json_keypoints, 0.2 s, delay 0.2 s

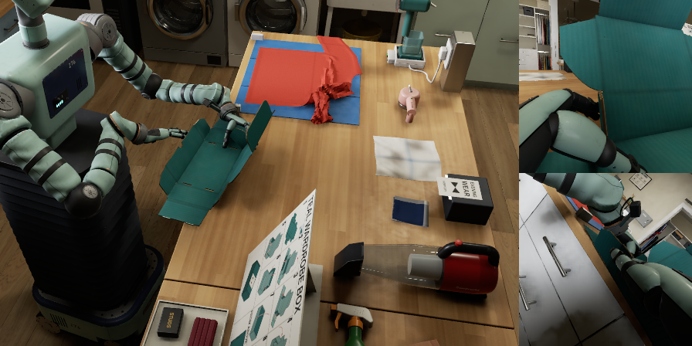R 335 103 901, 25 20 -95, 74 59 32, 19, tips 47 87 63, 22 120 82, 7 118 97. L 539 182 919, 20 -79 -57, -97 -7 -24, 81, tips 21 4 105, 17 -90 104, 3 -90 105. Base. Camera 1010 -1021 1966, -23 70 -67, 94 33 2
{"right": {"points": [305.2, 78.6, 1015.0, 320.5, 91.2, 895.0, 349.7, 114.2, 907.6], "thumb": [46.8, 87.3, 62.5], "index": [22.3, 120.4, 81.7], "middle": [6.7, 117.9, 96.5]}, "left": {"points": [514.7, 276.8, 987.6, 489.9, 178.2, 906.5, 587.3, 185.0, 930.7], "thumb": [20.9, 3.6, 104.7], "index": [17.4, -89.8, 103.9], "middle": [3.5, -89.8, 105.5]}, "base": [0.0, 0.0, 0.000]}

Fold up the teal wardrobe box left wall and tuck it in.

{"right": {"points": [356.1, 105.2, 1026.6, 353.3, 103.5, 904.4, 393.1, 125.4, 911.9], "thumb": [46.9, 86.7, 62.8], "index": [22.3, 119.8, 82.2], "middle": [1.9, 131.7, 81.3]}, "left": {"points": [513.7, 274.5, 981.2, 490.3, 176.9, 898.4, 587.2, 183.2, 924.7], "thumb": [8.1, 7.7, 101.9], "index": [18.0, -89.0, 104.7], "middle": [3.5, -90.0, 105.4]}, "base": [-0.1, 0.0, 0.000]}
